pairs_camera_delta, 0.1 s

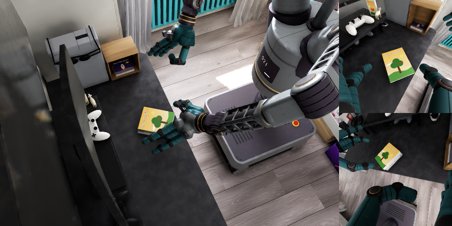R 15 -224 1687, -27 87 41, -58 -49 66, 102, tips 0 34 167, 37 164 206, 0 164 206, -37 164 206. L -13 30 1597, -63 -4 77, 53 -74 40, 165, tips 0 98 232, 37 -164 206, 0 -95 235, -37 -164 206. Camera 1602, 2 -44 -90

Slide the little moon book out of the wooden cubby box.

R: position x=-4 y=+13 z=-2 rotation rx=+0.2 ry=+3.4 rz=-2.2 grip=+1 thumb thumb_x=+0 thumb_y=+0 thumb_z=+0 index index_x=+0 index_y=+0 index_z=+0 middle middle_x=+0 middle_y=+0 middle_z=+0 ring ring_x=+0 ring_y=+0 ring_z=+0 | L: position x=+7 y=+7 z=-11 rotation rx=+0.5 ry=+1.9 rz=+3.7 grip=-1 thumb thumb_x=+0 thumb_y=+0 thumb_z=+0 index index_x=+0 index_y=+0 index_z=+1 middle middle_x=+0 middle_y=+0 middle_z=+0 ring ring_x=+0 ring_y=+0 ring_z=+1
